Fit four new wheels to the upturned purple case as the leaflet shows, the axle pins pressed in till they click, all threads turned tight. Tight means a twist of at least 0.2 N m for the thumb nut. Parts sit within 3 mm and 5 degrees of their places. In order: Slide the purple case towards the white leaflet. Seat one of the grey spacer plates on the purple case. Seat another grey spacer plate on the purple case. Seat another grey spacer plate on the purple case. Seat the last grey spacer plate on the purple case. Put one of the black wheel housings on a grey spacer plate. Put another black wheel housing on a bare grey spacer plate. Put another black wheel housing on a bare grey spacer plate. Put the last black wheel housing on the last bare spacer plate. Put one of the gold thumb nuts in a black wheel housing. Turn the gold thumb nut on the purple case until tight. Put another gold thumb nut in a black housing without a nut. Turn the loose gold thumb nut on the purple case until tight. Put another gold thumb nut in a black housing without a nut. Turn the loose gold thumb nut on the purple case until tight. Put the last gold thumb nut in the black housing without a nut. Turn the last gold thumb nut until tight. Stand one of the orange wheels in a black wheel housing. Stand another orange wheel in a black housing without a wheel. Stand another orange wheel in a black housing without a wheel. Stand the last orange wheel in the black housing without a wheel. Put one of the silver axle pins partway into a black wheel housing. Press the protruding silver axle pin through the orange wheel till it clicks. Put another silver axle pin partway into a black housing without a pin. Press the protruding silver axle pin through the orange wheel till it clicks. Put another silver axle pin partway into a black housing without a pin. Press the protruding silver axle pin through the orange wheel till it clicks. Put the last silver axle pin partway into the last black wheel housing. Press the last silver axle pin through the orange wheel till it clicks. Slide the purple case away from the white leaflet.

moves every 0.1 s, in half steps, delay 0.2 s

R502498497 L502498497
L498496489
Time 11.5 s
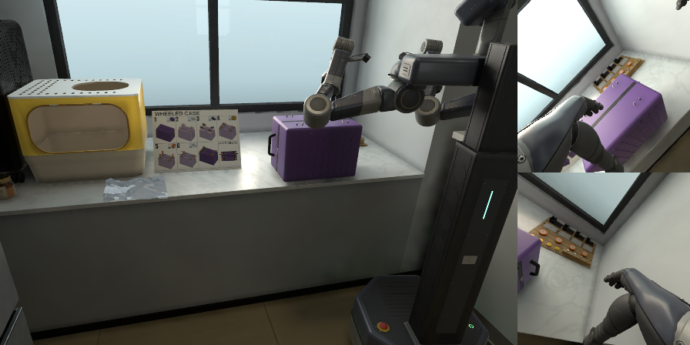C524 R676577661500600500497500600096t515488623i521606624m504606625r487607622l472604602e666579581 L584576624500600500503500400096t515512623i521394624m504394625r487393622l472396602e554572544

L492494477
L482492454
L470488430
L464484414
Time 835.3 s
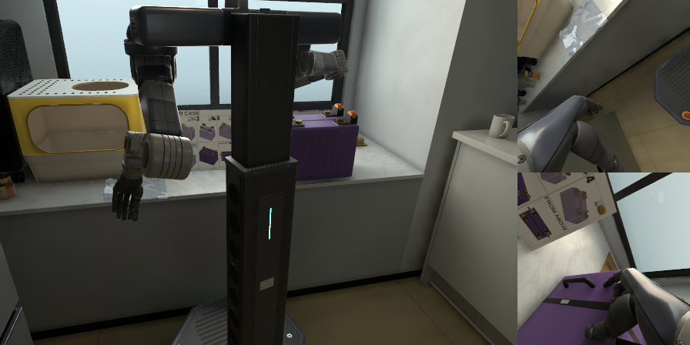C524 R523616645548587511477500597053t517500625i516593626m506544573r490540565l479539558e574539593 L409642483499586449547456424096t515512623i521394624m504394625r487393622l472396602e455568422

R490434480t499499500i499501500m500500502r500500501l500500501
R497444466
R501452446
R505458430e516478484
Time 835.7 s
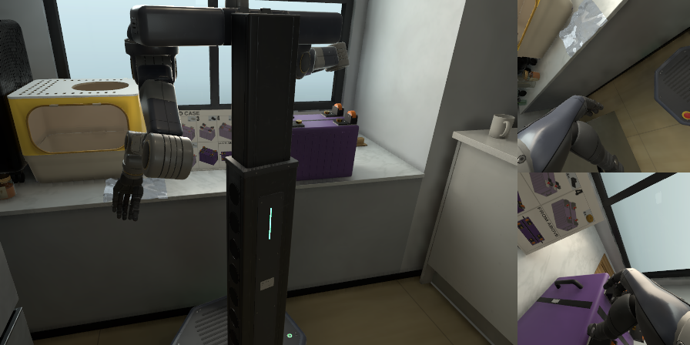C524 R521602642549586512477500597051t515502625i515591626m506544573r490540565l479539558e575531593 L409642483499586449547456424096t515512623i521394624m504394625r487393622l472396602e455568422

R506458420e518474484
R506458416e510480486
R506462424e510484488
R505470436e506484492
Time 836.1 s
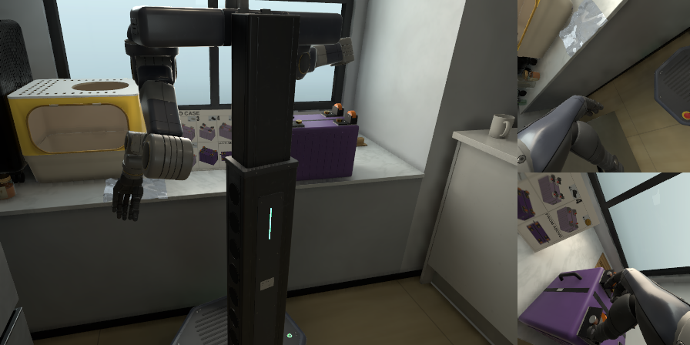C524 R522593627549586512477500597054t515500625i515594626m506544575r490540566l479539559e579527589 L409642483499586449547456424096t515512623i521394624m504394625r487393622l472396602e455568422

R503478456
R501488474
R500494488
hold
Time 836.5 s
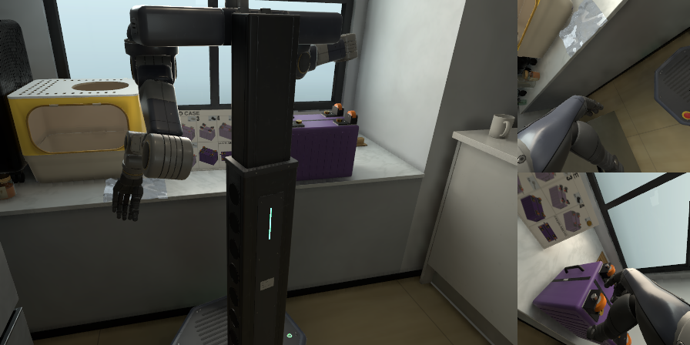C524 R522587615549586512477500597054t515500625i515594626m506544575r490540566l479539559e580524588 L409642483499586449547456424096t515512623i521394624m504394625r487393622l472396602e455568422

hold
hold
hold
hold
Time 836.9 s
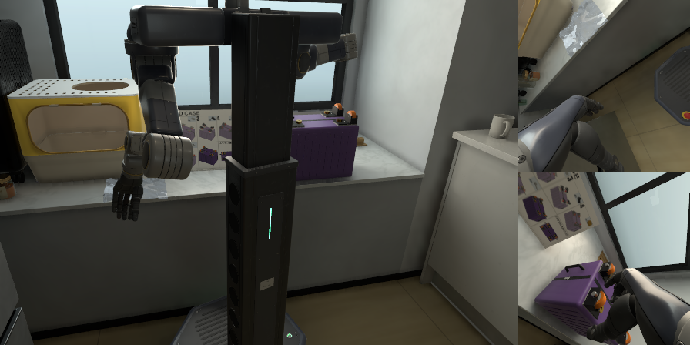C524 R522587614549586511477500597054t515500625i515594626m506544575r490540566l479539559e580524588 L409642483499586449547456424096t515512623i521394624m504394625r487393622l472396602e455568422

hold
hold
hold
hold
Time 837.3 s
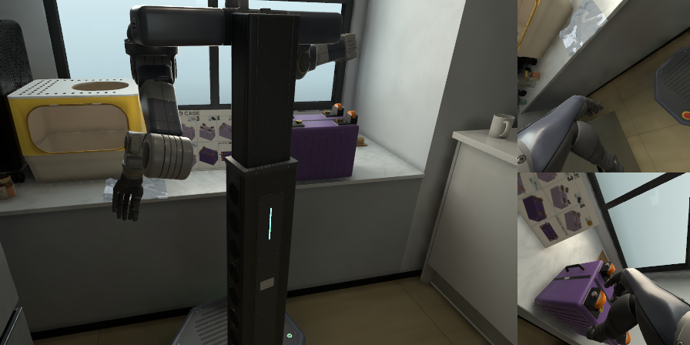C524 R522587614549586511477500597054t515500625i515594626m506544575r490540566l479539559e580524588 L409642483499586449547456424096t515512623i521394624m504394625r487393622l472396602e455568422

hold
hold
hold
hold
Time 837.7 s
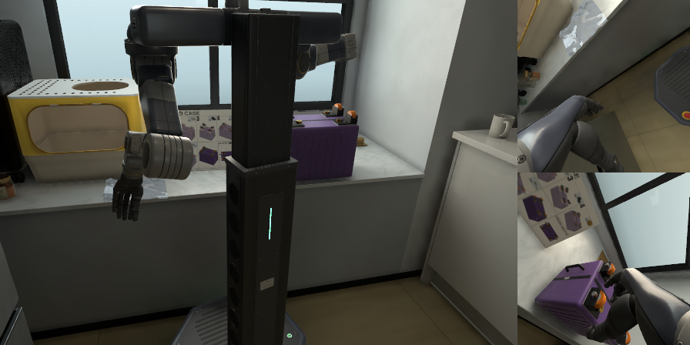C524 R522587614549586511477500597054t515500625i515594626m506544575r490540566l479539559e580524588 L409642483499586449547456424096t515512623i521394624m504394625r487393622l472396602e455568422

done
